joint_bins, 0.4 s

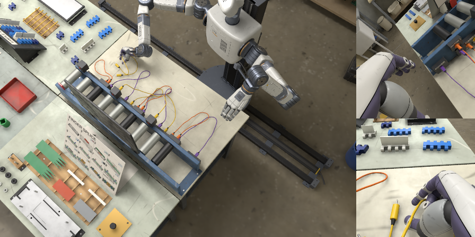R joints 91 56 -104 107 -139 100 -13, 591 -393 35, 59 -13 -80, -21 -98 0, 11, tips 15 29 124, 15 65 125, 7 44 75, -10 40 66, -21 39 59. L joints 129 66 -72 91 91 -110 26, 450 399 417, 0 0 -100, -100 0 0, 96, tips 15 12 123, 21 -106 124, 4 -106 125, -13 -107 122, -28 -104 102. Torso joints 573. Base. Camera 1033 758 1880, -22 -31 -93, -76 65 -3

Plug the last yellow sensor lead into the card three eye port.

128 128 128 128 128 128 128 8 128 130 128 129 124 128 128 128 128 128 128 128 128 128 128 128 128 128 128 128 128 128 255 128 128 128 128 128 128 128 128 128 128 128 128 128 128 128 128 128 128 128
